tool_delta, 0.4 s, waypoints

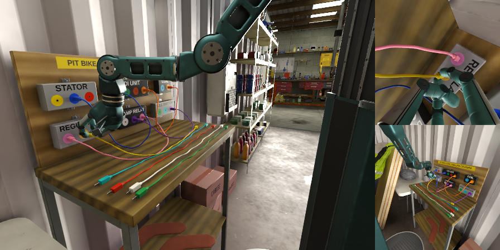R -317 188 579, -69 66 30, -61 -75 26, 20, tips 0 29 105, 13 7 152, -10 6 151. Base. Camera 267, 0 27 96, 100 2 0

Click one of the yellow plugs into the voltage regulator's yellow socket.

R498514516500500500485t500500500i485492491m511493493 B500500500
